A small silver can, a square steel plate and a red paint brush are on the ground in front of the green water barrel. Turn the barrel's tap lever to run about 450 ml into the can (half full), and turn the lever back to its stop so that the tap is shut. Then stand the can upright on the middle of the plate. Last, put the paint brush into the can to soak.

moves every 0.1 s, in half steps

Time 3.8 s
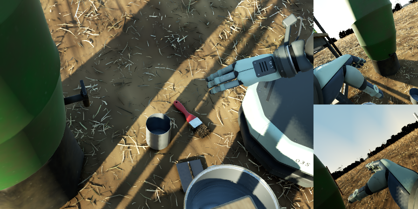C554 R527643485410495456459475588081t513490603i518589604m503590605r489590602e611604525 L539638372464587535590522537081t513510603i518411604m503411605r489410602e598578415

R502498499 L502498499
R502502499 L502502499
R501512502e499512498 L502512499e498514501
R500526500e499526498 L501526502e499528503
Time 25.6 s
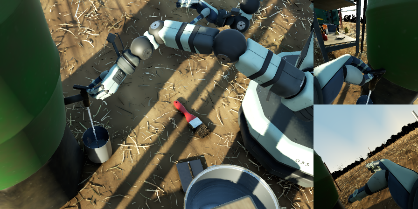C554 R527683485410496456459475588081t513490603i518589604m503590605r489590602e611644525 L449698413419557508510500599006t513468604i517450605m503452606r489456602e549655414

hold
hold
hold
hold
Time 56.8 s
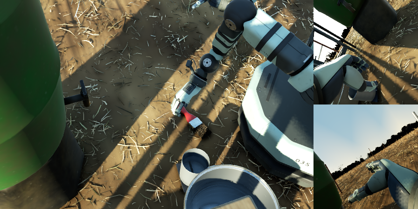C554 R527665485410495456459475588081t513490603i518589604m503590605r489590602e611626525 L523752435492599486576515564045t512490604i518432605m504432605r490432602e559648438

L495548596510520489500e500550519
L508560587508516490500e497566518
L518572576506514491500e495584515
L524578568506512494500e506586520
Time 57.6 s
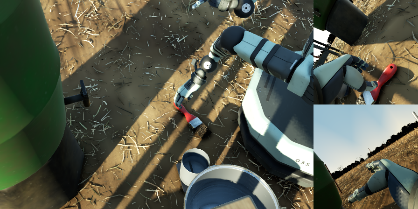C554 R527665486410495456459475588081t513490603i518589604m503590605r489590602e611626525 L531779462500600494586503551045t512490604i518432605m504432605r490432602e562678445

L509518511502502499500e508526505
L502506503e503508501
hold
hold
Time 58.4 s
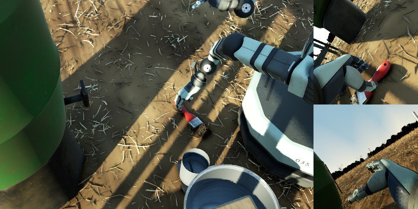C554 R527665486410495456459475588081t513490603i518589604m503590605r489590602e611626525 L532786464501600494585502553045t512490604i518432605m504432605r490432602e564686446

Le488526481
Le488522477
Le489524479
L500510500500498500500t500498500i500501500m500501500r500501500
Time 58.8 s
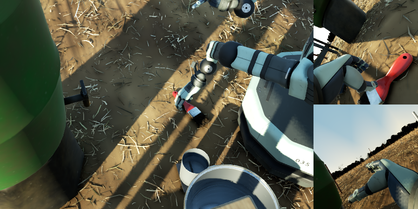C554 R527665485410495456459475588081t513490603i518589604m503590605r489590602e611626525 L532786464501600494584502554045t512490604i518432605m504432605r490432602e562691441

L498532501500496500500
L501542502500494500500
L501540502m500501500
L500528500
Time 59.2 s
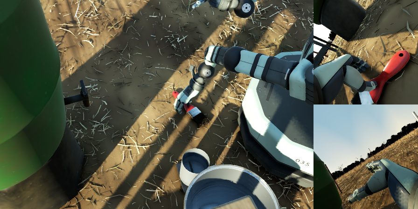C554 R527665485410495456459475588081t513490603i518589604m503590605r489590602e611626525 L531792464501600494583503556044t510489604i518433605m504433605r490433602e567698443

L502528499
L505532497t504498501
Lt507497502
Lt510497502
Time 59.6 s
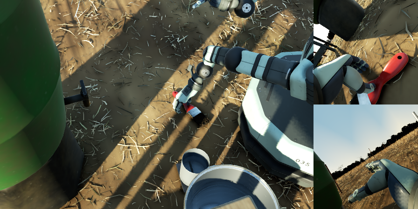C554 R527665485410495456459475588081t513490603i518589604m503590605r489590602e611626524 L530793465502600495583501556045t506490603i518433605m504433605r490433602e568699443

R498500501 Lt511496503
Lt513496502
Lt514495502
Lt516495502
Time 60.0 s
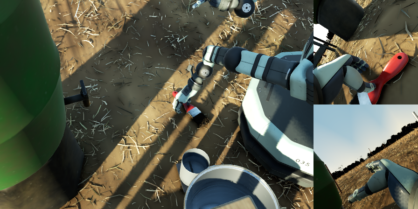C554 R527665485410495456459475588081t513490603i518589604m503590605r489590602e611626524 L530793465503600496583500556044t506490604i518433605m504433605r490433602e568699443

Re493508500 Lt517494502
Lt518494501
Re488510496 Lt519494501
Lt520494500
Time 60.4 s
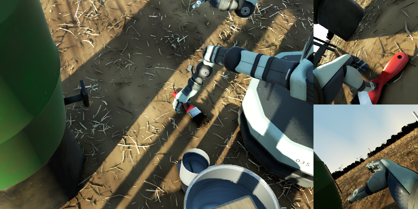C554 R527665485410495456459475588081t513490603i518589604m503590605r489590602e609627524 L530793465503600496583500556043t507489604i518433605m504433605r490433602e567698443

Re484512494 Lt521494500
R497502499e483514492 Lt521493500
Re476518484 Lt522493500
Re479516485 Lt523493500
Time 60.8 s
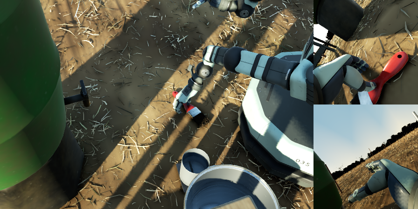C554 R527665485410495456459475588081t513490603i518589604m503590605r489590602e607629522 L531793465504600495583500556043t508489604i518433605m504433605r490433602e567698443

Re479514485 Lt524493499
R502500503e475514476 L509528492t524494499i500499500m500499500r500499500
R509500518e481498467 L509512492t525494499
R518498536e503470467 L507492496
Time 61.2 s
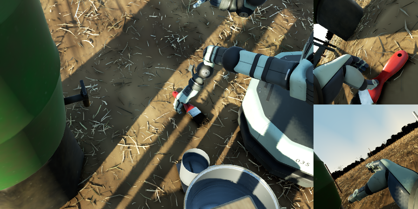C554 R528665487410496456458475587081t513490603i518589604m503590605r489590602e604629518 L531793465504600496583499555043t516488605i518433605m504433605r490432602e566697442

R531496563e529438456 L505462504498498508500m500499500
R540496581e533424425 L502438518502498511500t504499499
R545494590e521436399 L496442543506498513500t489505501
R542494585e503468401 L497466559508498512500t485506501
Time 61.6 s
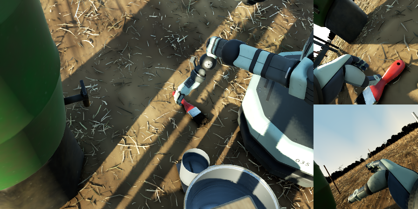C554 R536665505410496456458475587081t513490603i518589604m503590605r489590602e610616504 L531783471497600498582503557042t527486604i518432605m504432605r490432602e564691444

R532496565e494494431 L499482555508498509500t486505501
R521496544e493504462 L498488537507498507500t489502500
R508498521e496506486 L499494517
Re497506499
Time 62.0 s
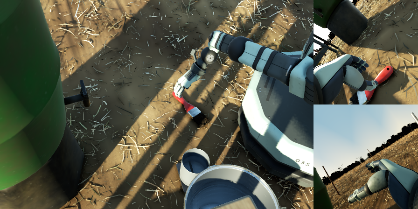C554 R540665513410496456458475588081t513490603i518589604m503590605r489590602e609615493 L531781478493600502582505558045t513489604i518432605m504432605r490432602e571692449

R500502500501500502500e499502503
Re500502504
hold
hold
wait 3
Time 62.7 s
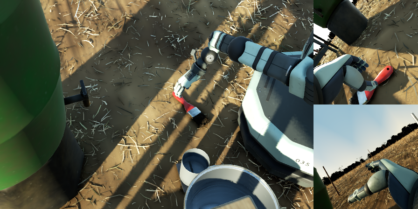C554 R540665513410495456459475587081t513490603i518589604m503590605r489590602e609615494 L531781478493600502582505558045t513489604i518432605m504432605r490432602e571692449

R502498496
hold
hold
R500500500
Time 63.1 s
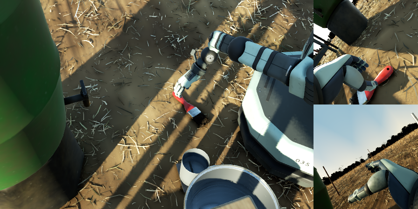C554 R540665512410495456459475587081t513490603i518589604m503590605r489590602e609614494 L531781478493600502582505558045t513489604i518432605m504432605r490432602e571692449

hold
R502502499
R502508499e498510504 Le493506497
R502518499e497520499 L500498500e487506494
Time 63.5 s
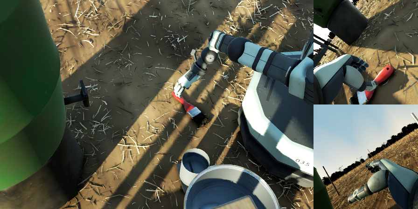C554 R540666512410495456459475587081t513490603i518589604m503590605r489590602e609615495 L531781478493600502582505558045t513489604i518432605m504432605r490432602e571693448

R501526497e497530495 Le482506495
R501530497e498534497 Le481506496
R502534499e498538497 L500496500e481506496
R502536499e498540497 Le482506495
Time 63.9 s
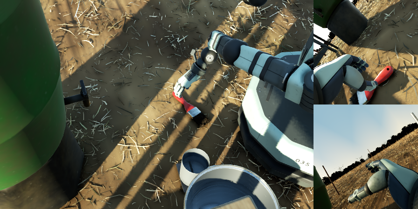C554 R540673512410495456459475587081t513490603i518589604m503590605r489590602e609622495 L531781478493600502582505558045t513489604i518432605m504432605r490432602e567694447

R502538499e498540497 Le486504497
R501534497e498538497 Le491502501
R502530499e498534497 Le494500502
R502524499e498528497 L500500500e497502502
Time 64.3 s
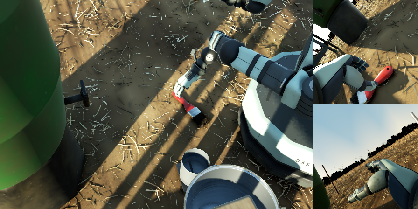C554 R540680512410495456459475587081t513490603i518589604m503590605r489590602e609629494 L531781478493600502582505558045t513489604i518432605m504432605r490432602e564694447

R502516499e497520499
L502500499
hold
hold
hold
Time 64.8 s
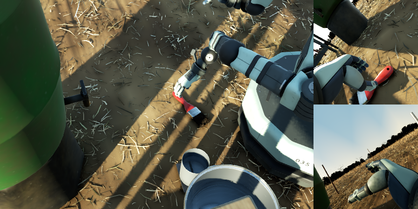C554 R540682512410495456459475587081t513490603i518589604m503590605r489590602e609631494 L531781478493600502582505558045t513489604i518432605m504432605r490432602e564694447

L500516500
L500534500t500499500r500501500e519520514
L501548502t500495500i500503500m500502500
L501550502t500499500i500501500m500501500
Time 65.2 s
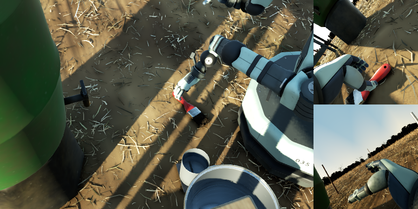C554 R540682512410495456459475587081t513490603i518589604m503590605r489590602e609631494 L531787478493600502582505558043t513488604i518433605m504432605r490432602e567698449

L503548501m500501500
L500536500e516546499
L500526500e512542497
L501520497e510534496
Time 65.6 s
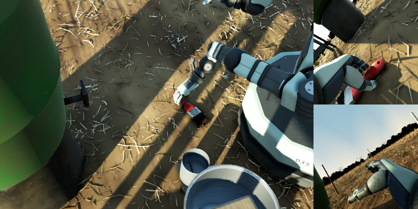C554 R540682512410495456459475587081t513490603i518589604m503590605r489590602e609631495 L531795478493600502582505558042t513488604i518433605m504433605r490433602e570707449

L502512499500500500500e507518500
hold
hold
hold
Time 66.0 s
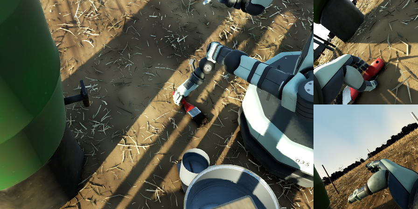C554 R540682512410495456459475587081t513490603i518589604m503590605r489590602e609632494 L531796478493600502582504558042t512488604i518433605m504433605r490433602e570708449

L501506497t501499501i500502500m500502500r500501500
Lt501496501i500505500m500505500r500505500
L503504498m500505500
Lt501495500i500505500m500505500r500505500
